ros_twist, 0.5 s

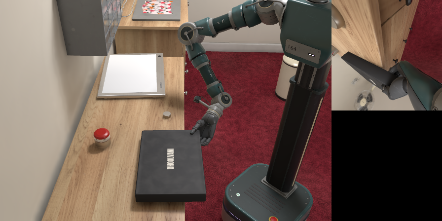R 464 -173 32, 93 22 31, 30 6 -95, 2, tips 16 35 123, 21 51 122, 4 52 122, -12 60 122, -29 70 109. Camera 1214 488 911, -54 -59 -60, -73 68 0

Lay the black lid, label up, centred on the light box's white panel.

twist: {linear: {x: 0.000, y: -0.002, z: 0.083}, angular: {x: 0.00, y: 0.01, z: 0.01}}
gripper: {position: 0.000}
thumb: {thumb_x: 0.000, thumb_y: 0.004, thumb_z: -0.005}
index: {index_x: 0.000, index_y: 0.000, index_z: 0.000}
middle: {middle_x: 0.001, middle_y: -0.003, middle_z: -0.003}
ring: {ring_x: -0.001, ring_y: 0.002, ring_z: 0.001}
little: {little_x: 0.003, little_y: -0.002, little_z: -0.002}
